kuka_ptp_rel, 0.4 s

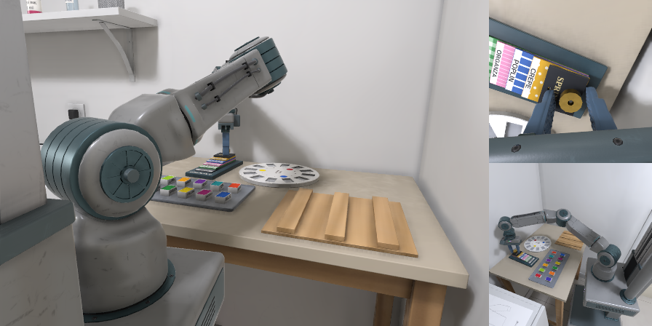R joints 30 67 71 65 -62 84 -74, 705 3 50, 0 -1 -100, 97 25 0, 36. Torso joints 404. Base. Camera -296 -246 255, 96 18 -23, 19 -98 1

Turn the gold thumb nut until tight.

PTP_REL {A1 0.14, A2 -0.08, A3 0.09, A4 0.09, A5 0.08, A6 -0.02, A7 -0.22}
GRIP(12.5)
